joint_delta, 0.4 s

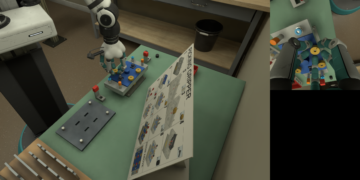R joints -49 35 113 0 32 -79, 380 364 87, 0 0 -100, -61 80 0, 31, tips 0 -24 147, 22 -7 147, 14 19 146, -14 19 147, -22 -7 146. Torso joints 775. Base. Camera 961 76 636, -56 38 -73, 58 82 -2

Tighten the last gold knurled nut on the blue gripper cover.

R501503498503500021501i500500500m500500500r500499500l499500500 B500500500
